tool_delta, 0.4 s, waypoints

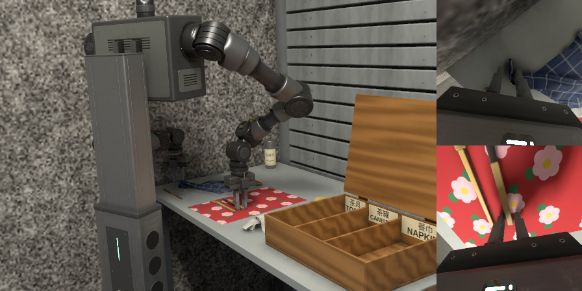R 51 621 1829, 0 100 0, 87 0 49, 22. L -210 609 2179, 3 99 10, 96 0 -27, 26. Base. Camera 639, -1 21 98, 100 6 0

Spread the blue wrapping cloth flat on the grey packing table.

R500500500500500500500 L500495492500500500500 B500500500
